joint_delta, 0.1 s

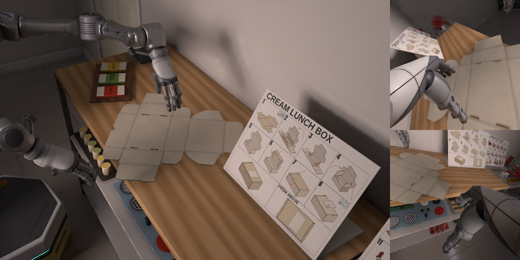R joints 22 59 -10 130 55 -83 58, 580 -315 73, 1 31 -95, 100 -7 -1, 104, tips 9 -10 133, 25 112 135, 7 113 135, -11 113 131. L joints 79 34 -54 72 83 -67 -5, 796 50 117, 0 0 -100, -57 82 0, 104, tips 9 10 133, 25 -112 135, 6 -113 135, -11 -113 131. Torso joints 578. Base. Camera 1030 -1174 920, -8 79 -60, 99 10 0

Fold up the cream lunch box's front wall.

R606456380497440476542500t500500500i500500500r500500500 L500500500501500500500500t500500500i500500500m500500500 B500500500
